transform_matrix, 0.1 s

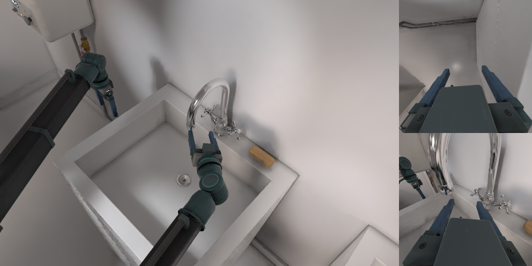R 867 119 265, 60 75 -29, 73 -66 -20, 56. L 796 571 95, 0 0 -100, 0 -100 0, 80. Camera 422 -273 1048, 45 41 -79, 69 -73 2
right matrix: 0.339 0.727 0.597 0.867 0.091 -0.657 0.749 0.119 0.937 -0.199 -0.288 0.265; gripper: 0.056
left matrix: 1.000 0.000 -0.001 0.796 0.000 -1.000 -0.001 0.571 -0.001 0.001 -1.000 0.095; gripper: 0.080

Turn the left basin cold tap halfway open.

right matrix: 0.476 0.708 0.521 0.903 0.085 -0.627 0.775 0.092 0.875 -0.324 -0.359 0.248
left matrix: 1.000 0.000 -0.002 0.796 0.000 -1.000 -0.001 0.571 -0.002 0.001 -1.000 0.095
